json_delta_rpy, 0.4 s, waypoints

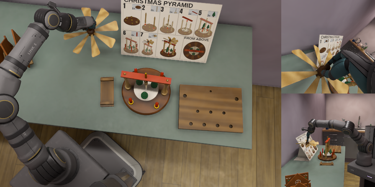R 315 -478 269, 13 -12 -98, -58 -82 3, 5, tips 13 28 104, 13 54 105, 6 38 52. Base. Camera -192 -213 1192, 18 -20 -96, -76 -65 -1

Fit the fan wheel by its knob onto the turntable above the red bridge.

{"arm": {"position": {"x": -103.9, "y": 11.8, "z": 40.3}, "rotation": {"roll": -0.5, "pitch": 0.2, "yaw": -12.6}, "grip": 0.00, "thumb": {"thumb_x": 1.0, "thumb_y": 12.0, "thumb_z": -4.0}, "index": {"index_x": 1.9, "index_y": -11.7, "index_z": -3.8}, "middle": {"middle_x": 0.0, "middle_y": 0.0, "middle_z": -0.1}}, "base": {"forward": 0.0, "left": -0.1, "turn_left": 0.0}}
